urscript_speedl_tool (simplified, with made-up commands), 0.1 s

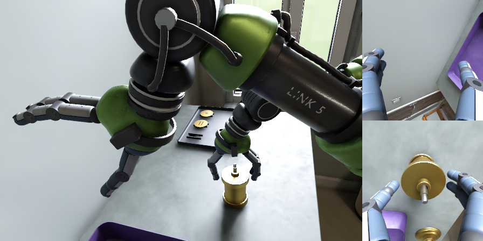R 92 497 506, 4 100 -1, 100 -4 -7, 85, tips 0 -52 146, 12 51 146, -12 51 146. L -171 192 262, -88 46 15, 45 89 -8, 126, tips 0 75 145, 12 -74 147, -12 -74 147. Base. Camera 598, -6 51 86, 99 12 0

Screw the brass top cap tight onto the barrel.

right: speedl(in_tool([0.000, 0.000, 0.000, 0.00, 0.00, 0.00]), a=5)
right: rq_move(82)
right: set_thumb([0.000, 0.000, 0.000])
right: set_index([0.000, 0.000, 0.000])
right: set_middle([0.000, 0.000, 0.000])
left: speedl(in_tool([0.000, 0.000, 0.000, 0.00, 0.00, 0.00]), a=5)
left: rq_move(0)
left: set_thumb([0.000, 0.000, 0.000])
left: set_index([0.000, 0.000, 0.000])
left: set_middle([0.000, 0.000, 0.000])
set_base([0.000, 0.000, 0.00])
